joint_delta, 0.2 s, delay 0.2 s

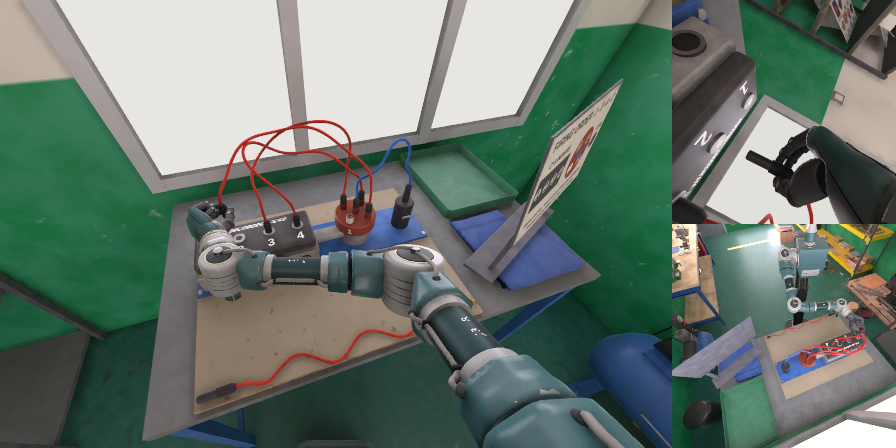R joints 61 -3 -89 86 -18 -61 1, 585 265 233, 97 -15 -21, 16 99 0, 12, tips 14 35 124, 23 62 125, 6 61 125, -10 43 56, -22 41 51. Torso joints 780. Base. Camera 134 -1 681, 67 0 -74, -1 -100 0

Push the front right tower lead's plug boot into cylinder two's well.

R459496493463435528517488t502524490i498488496m499487494r500500500l501500501 B500500500
